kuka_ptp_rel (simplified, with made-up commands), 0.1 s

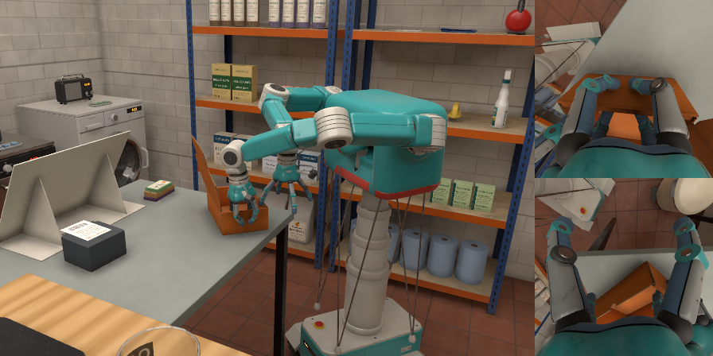R joints 105 7 -88 69 104 -78 87, 419 103 885, 0 0 -100, 99 -11 0, 126, tips 0 -80 119, 79 0 119, 0 79 119, -79 0 119. L joints 102 23 -110 54 -54 74 81, 551 99 843, -14 1 -99, 76 64 -10, 16, tips 0 17 123, 17 0 123, 0 -12 121, -11 0 121. Torso joints 376. Base. Camera 976 1266 1424, -37 -87 -34, -92 39 2

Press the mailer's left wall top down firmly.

R: PTP_REL {A1 -0.51, A2 -0.42, A3 -0.25, A4 -0.53, A5 -0.37, A6 0.33, A7 -0.22}
L: PTP_REL {A1 0.04, A2 -0.05, A3 0.00, A4 -0.01, A5 0.00, A6 0.02, A7 0.06}
L: GRIP(13.5)
